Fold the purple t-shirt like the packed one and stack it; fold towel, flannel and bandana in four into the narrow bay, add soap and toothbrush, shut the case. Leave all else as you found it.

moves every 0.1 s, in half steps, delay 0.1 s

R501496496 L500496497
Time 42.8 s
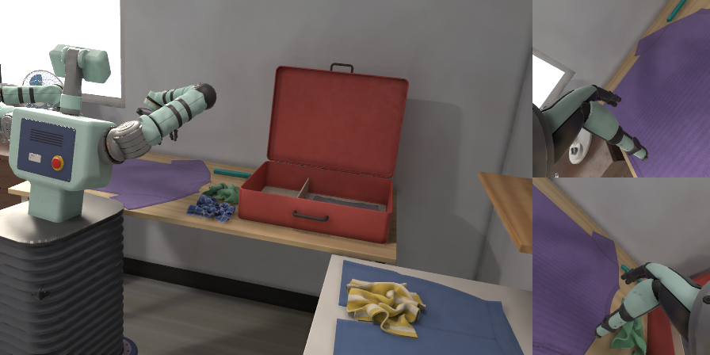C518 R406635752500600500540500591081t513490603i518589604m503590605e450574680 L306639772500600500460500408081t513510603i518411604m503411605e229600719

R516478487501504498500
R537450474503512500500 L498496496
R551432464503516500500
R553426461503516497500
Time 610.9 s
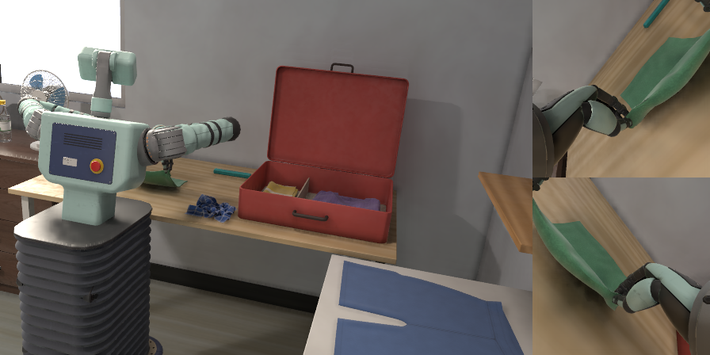C518 R406667749500600500517500599000t512537602i515549604m503547603e472606704 L353667763500600500467500406000t514466603i518454605m503455604e272608735

L500496497
R503496505 L503494503
R508492515 L508490515
R512488523 L512488523500502500500
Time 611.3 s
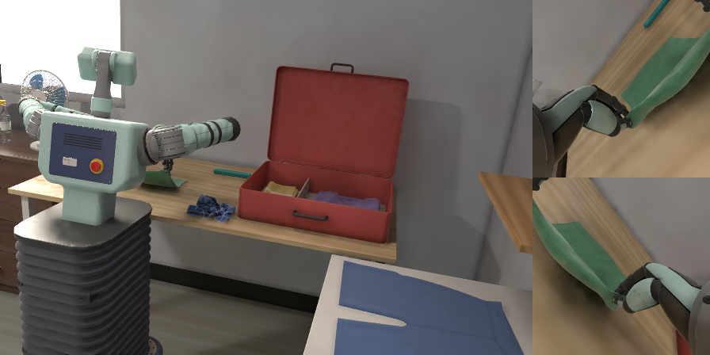C518 R407667750500600500516500599000t512537602i515549604m503547603e472606704 L354667764500600500467500406000t514466603i518454605m503455604e272608735

R512486526502502501500 L511486525
R512486526 L512486523
R512486523 L512486523
R511494525 L511494525
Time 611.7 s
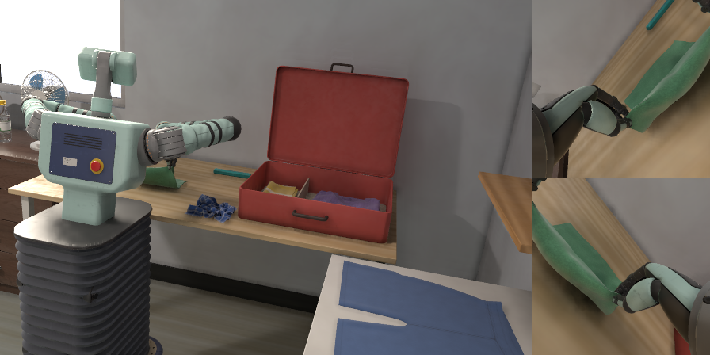C518 R409665756500600500517500598000t512537602i515549604m503547603e473606703 L356664769500600500466500406000t514466603i518454605m503455604e275607737

R510508526 L510508526
R508518525 L508518525
R508520525 L506520524
R506520524 L506518524
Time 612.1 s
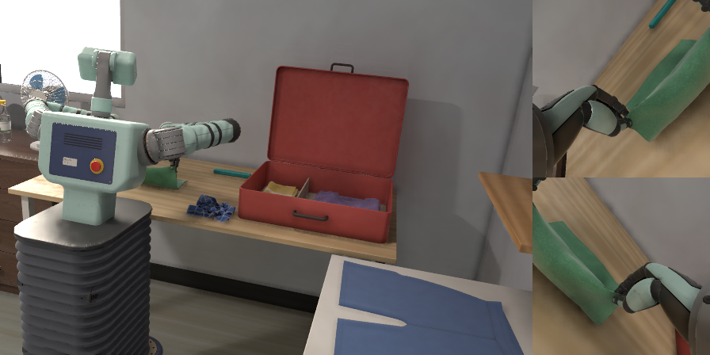C518 R411667762500600500517500598000t512537602i515549604m503547603e472608704 L358667776500600500466500406000t514466603i518454605m503455604e278609738

R506518524 L508518525
R508518525 L508518525
R508520525 L506520524
R508520522 L506520524
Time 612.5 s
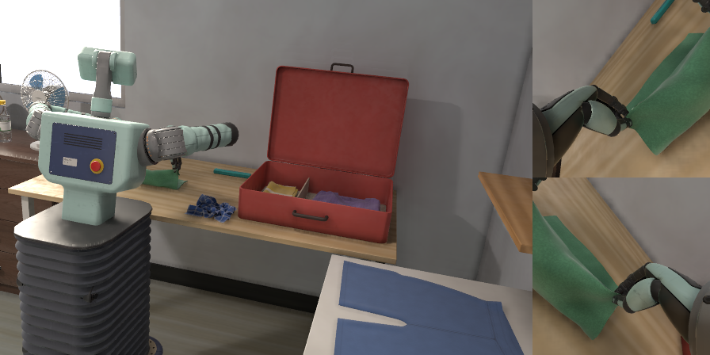C518 R413672768500600500517500598000t512537602i515549604m503547603e471612705 L360672782500600500466499406000t514466603i518454605m503455604e281613740

R508522522 L508520522
R505522522 L508522522
R506522521 L506522521
R508522522 L506522521
